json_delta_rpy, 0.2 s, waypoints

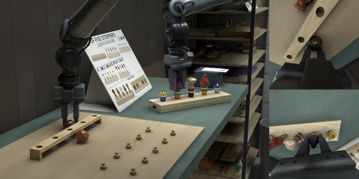R 478 -73 84, 2 -5 -100, 28 96 -4, 33. L 583 369 28, 0 0 -100, 72 70 0, 25. Base. Camera -398 1196 439, 63 -74 -23, -76 -65 -1

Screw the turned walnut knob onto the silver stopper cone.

{"right": {"position": {"x": -0.4, "y": 0.6, "z": -2.0}, "rotation": {"roll": 0.4, "pitch": 0.3, "yaw": -5.5}, "grip": 0.00}, "left": {"position": {"x": -0.4, "y": 0.5, "z": 0.1}, "grip": 0.00}}
